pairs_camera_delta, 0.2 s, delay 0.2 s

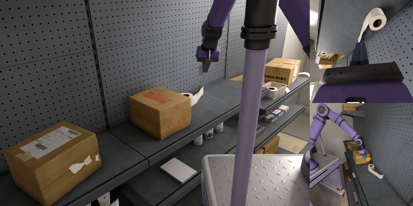R 237 -164 1077, -1 74 67, -100 -1 0, 0. Camera 517, -6 -91 -41

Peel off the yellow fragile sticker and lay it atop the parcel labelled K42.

position x=-78 y=+4 z=-67 rotation rx=-12.6 ry=+11.3 rz=+6.0 grip=+3
